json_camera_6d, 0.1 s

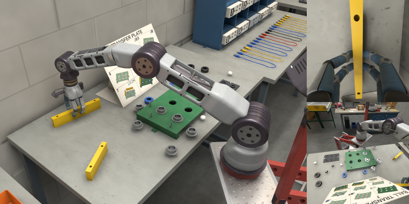R -355 41 1404, -1 81 58, -65 -45 62, 14, tips 19 -15 146, 18 15 146, -18 15 146, -18 -15 146. Base. Camera 892, 1 -81 -58
{"arm": {"position": [-0.355, 0.041, 1.404], "rotation": [-0.764, 0.371, -0.527, -0.645, -0.447, 0.620], "gripper": 0.014, "thumb": [0.019, -0.015, 0.146], "index": [0.018, 0.015, 0.146], "middle": [-0.018, 0.015, 0.146], "ring": [-0.018, -0.015, 0.146]}, "base": [0.000, 0.000, 0.000]}

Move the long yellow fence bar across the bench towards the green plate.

{"arm": {"position": [-0.352, 0.029, 1.392], "rotation": [-0.728, 0.395, -0.560, -0.685, -0.427, 0.591], "gripper": 0.000, "thumb": [0.019, 0.012, 0.132], "index": [0.018, -0.022, 0.124], "middle": [-0.018, -0.022, 0.124], "ring": [-0.018, 0.023, 0.123]}, "base": [0.000, 0.000, 0.000]}
